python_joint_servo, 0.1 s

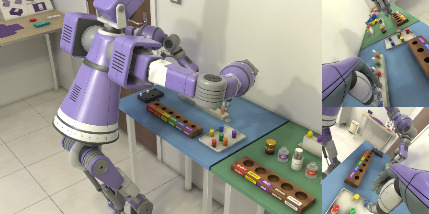R joints 91 86 -81 108 121 -66 -72, 365 -314 993, 0 0 -100, 10 100 0, 26, tips 15 26 124, 23 67 125, 6 67 125, -10 40 66. L joints 90 36 -85 101 78 -50 -8, 469 4 934, -1 0 -100, -33 94 1, 5, tips 14 -36 124, 24 -56 125, 7 -55 125, -10 -43 57. Torso joints 478. Base. Camera -742 -1316 1868, 53 68 -51, 78 -63 -3
right.servo_j([1.594, 1.503, -1.422, 1.893, 2.115, -1.153, -1.264])
right.gripper.move(0.026)
right.move_thumb(0.015, 0.026, 0.124)
right.move_index(0.023, 0.067, 0.125)
right.move_middle(0.006, 0.067, 0.125)
right.move_ring(-0.010, 0.040, 0.066)
left.servo_j([1.571, 0.632, -1.489, 1.759, 1.361, -0.865, -0.139])
left.gripper.move(0.005)
left.move_thumb(0.014, -0.036, 0.124)
left.move_index(0.024, -0.056, 0.125)
left.move_middle(0.007, -0.055, 0.125)
left.move_ring(-0.010, -0.043, 0.057)
torso.move(0.478)
base.move(0.000, 0.000, 0.000)

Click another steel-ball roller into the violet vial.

right.servo_j([1.594, 1.504, -1.422, 1.894, 2.116, -1.153, -1.264])
right.move_thumb(0.015, 0.027, 0.124)
right.move_middle(0.006, 0.068, 0.125)
right.move_ring(-0.010, 0.041, 0.066)
left.servo_j([1.576, 0.507, -1.479, 1.607, 1.374, -0.868, -0.175])
left.gripper.move(0.000)
left.move_thumb(0.016, -0.044, 0.121)
left.move_index(0.023, -0.051, 0.124)
left.move_middle(0.007, -0.053, 0.124)
